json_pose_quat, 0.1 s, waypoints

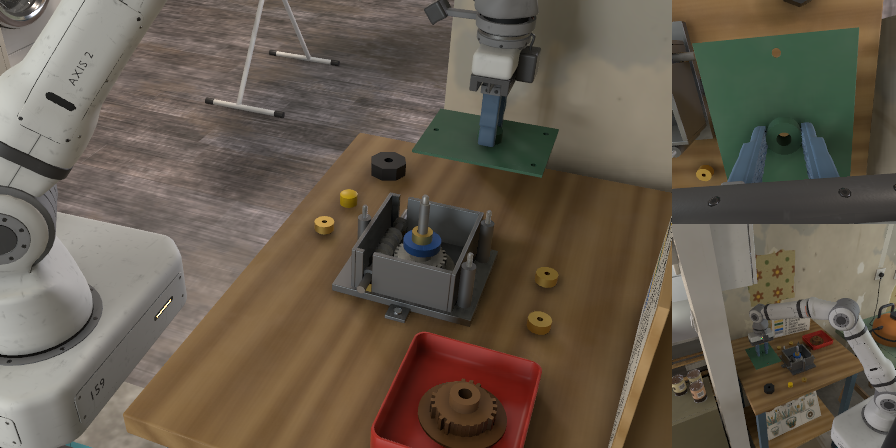R 552 346 974, 0 0 -100, 6 100 0, 31. Base. Camera 641 -534 1412, -27 78 -56, 95 33 0
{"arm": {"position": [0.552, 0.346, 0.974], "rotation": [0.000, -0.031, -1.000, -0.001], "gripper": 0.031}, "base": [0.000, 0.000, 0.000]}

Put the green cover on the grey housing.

{"arm": {"position": [0.538, 0.284, 1.009], "rotation": [0.003, -0.034, -0.999, 0.000], "gripper": 0.001}}
